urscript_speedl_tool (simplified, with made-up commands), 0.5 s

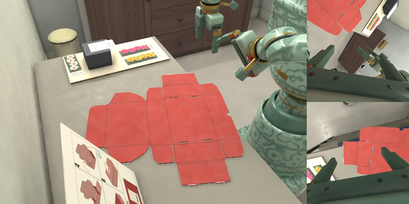R 181 511 921, 0 100 0, 36 0 -93, 110. L 222 459 732, -34 58 74, -52 -77 37, 110. Base. Camera 703, -2 66 76, 100 3 0

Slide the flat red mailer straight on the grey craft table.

right: speedl(in_tool([0.000, 0.000, 0.000, 0.00, 0.00, 0.00]), a=5)
right: rq_move(0)
left: speedl(in_tool([0.022, -0.170, -0.044, 0.96, 0.03, 0.47]), a=5)
left: rq_move(0)
set_base([0.000, 0.000, 0.000])
